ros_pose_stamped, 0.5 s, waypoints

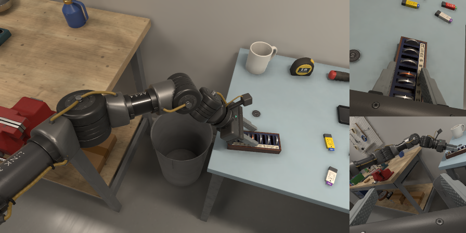R 440 -92 232, 14 99 -7, 93 -15 -34, 110. L 784 350 39, 64 -42 -64, -55 -84 0, 42. Camera 412 110 708, 24 51 -83, 89 -45 -2
right_pose: {position: {x: 0.4396, y: -0.0918, z: 0.2324}, orientation: {x: -0.626, y: -0.379, z: -0.429, w: 0.530}}
right_gripper: {position: 0.1100}
left_pose: {position: {x: 0.7837, y: 0.3505, z: 0.0394}, orientation: {x: 0.868, y: -0.260, z: 0.405, w: 0.122}}
left_gripper: {position: 0.0422}

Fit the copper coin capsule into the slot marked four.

right_pose: {position: {x: 0.4397, y: -0.0917, z: 0.2324}, orientation: {x: -0.626, y: -0.379, z: -0.429, w: 0.530}}
left_pose: {position: {x: 0.7830, y: 0.3503, z: 0.0382}, orientation: {x: 0.869, y: -0.258, z: 0.405, w: 0.121}}
left_gripper: {position: 0.0344}
